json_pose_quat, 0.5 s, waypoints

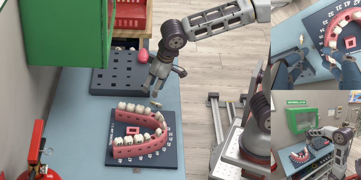R 491 -398 138, -6 -25 -97, 100 -1 -6, 29, tips 18 -23 147, 18 22 147, -18 22 147, -18 -22 146. Base. Camera 1702 52 1100, -73 -31 -60, -41 91 3
{"arm": {"position": [0.491, -0.398, 0.138], "rotation": [0.068, 0.702, 0.701, -0.109], "gripper": 0.029, "thumb": [0.018, -0.023, 0.147], "index": [0.018, 0.022, 0.147], "middle": [-0.018, 0.022, 0.147], "ring": [-0.018, -0.022, 0.146]}, "base": [0.000, 0.000, 0.000]}

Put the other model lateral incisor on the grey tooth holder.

{"arm": {"position": [0.417, -0.418, 0.052], "rotation": [0.097, 0.779, 0.607, -0.124], "gripper": 0.030, "index": [0.018, 0.023, 0.147], "middle": [-0.018, 0.023, 0.147], "ring": [-0.018, -0.023, 0.147]}}
